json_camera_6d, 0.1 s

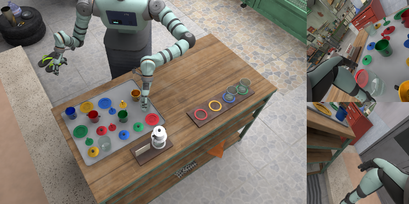R -599 -217 1567, 0 57 82, -44 74 -51, 81, tips 13 -10 103, 18 89 104, 3 90 105. L -48 -15 1340, -1 57 82, 5 -82 57, 81, tips 13 11 103, 18 -88 105, 4 -90 105. Base. Camera 1961, 0 -57 -82
{"right": {"position": [-0.599, -0.217, 1.567], "rotation": [0.899, 0.360, -0.248, -0.437, 0.740, -0.511], "gripper": 0.081, "thumb": [0.013, -0.010, 0.103], "index": [0.018, 0.089, 0.104], "middle": [0.003, 0.090, 0.105]}, "left": {"position": [-0.048, -0.015, 1.340], "rotation": [-0.999, -0.041, 0.021, 0.045, -0.821, 0.569], "gripper": 0.081, "thumb": [0.013, 0.011, 0.103], "index": [0.018, -0.088, 0.105], "middle": [0.004, -0.090, 0.105]}, "base": [0.000, 0.000, 0.000]}

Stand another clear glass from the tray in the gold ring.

{"right": {"position": [-0.599, -0.217, 1.567], "rotation": [0.900, 0.360, -0.248, -0.437, 0.741, -0.511], "gripper": 0.081, "thumb": [0.013, -0.010, 0.103], "index": [0.018, 0.089, 0.104], "middle": [0.003, 0.090, 0.105]}, "left": {"position": [-0.048, -0.015, 1.340], "rotation": [-0.999, -0.040, 0.021, 0.045, -0.821, 0.569], "gripper": 0.081, "thumb": [0.013, 0.008, 0.104], "index": [0.018, -0.085, 0.106], "middle": [0.004, -0.087, 0.105]}, "base": [0.000, 0.000, 0.000]}
